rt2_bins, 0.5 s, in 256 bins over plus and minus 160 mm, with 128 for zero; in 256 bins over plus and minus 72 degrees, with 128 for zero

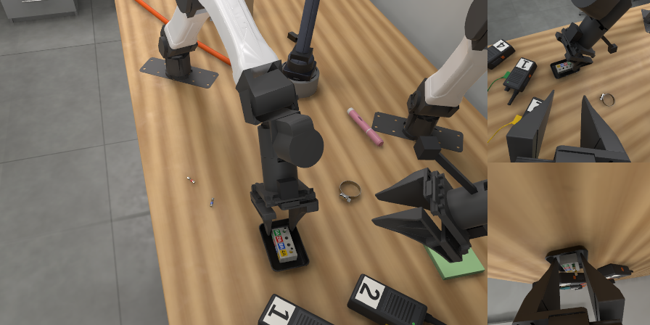R 433 84 19, 46 31 -83, -55 84 1, 40. L 431 234 148, 8 -70 -71, -100 -4 -7, 50. Camera 864 160 663, -64 -22 -74, -35 94 2

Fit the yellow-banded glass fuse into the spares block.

0 104 104 172 128 128 128 50 128 128 128 128 128 128 86
